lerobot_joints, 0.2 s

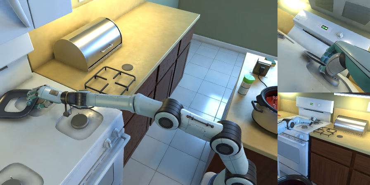R joints -97 32 40 33 125 21 -128, 29 1021 27, -32 69 -65, -26 59 76, 16, tips 18 39 147, 25 73 149, 5 73 149, -15 74 144, -33 77 130. Camera -447 221 838, 68 32 -66, 47 -88 6
{"j1.pos": -97.2, "j2.pos": 32.3, "j3.pos": 40.2, "j4.pos": 33.4, "j5.pos": 124.9, "j6.pos": 21.0, "j7.pos": -127.6, "grip.pos": 14, "thumb_x.pos": 17.8, "thumb_y.pos": 39.4, "thumb_z.pos": 147.3, "index_x.pos": 24.6, "index_y.pos": 73.1, "index_z.pos": 148.8, "middle_x.pos": 5.2, "middle_y.pos": 73.4, "middle_z.pos": 148.7, "ring_x.pos": -14.9, "ring_y.pos": 74.5, "ring_z.pos": 144.4, "little_x.pos": -33.1, "little_y.pos": 76.8, "little_z.pos": 129.8}

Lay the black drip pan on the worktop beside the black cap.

{"j1.pos": -97.2, "j2.pos": 32.3, "j3.pos": 40.2, "j4.pos": 33.4, "j5.pos": 124.9, "j6.pos": 21.0, "j7.pos": -127.6, "grip.pos": 13, "thumb_x.pos": 18.0, "thumb_y.pos": 36.6, "thumb_z.pos": 148.1, "index_x.pos": 24.6, "index_y.pos": 69.0, "index_z.pos": 149.8, "middle_x.pos": 5.2, "middle_y.pos": 69.0, "middle_z.pos": 149.4, "ring_x.pos": -14.9, "ring_y.pos": 70.5, "ring_z.pos": 144.4, "little_x.pos": -33.1, "little_y.pos": 71.8, "little_z.pos": 129.8}
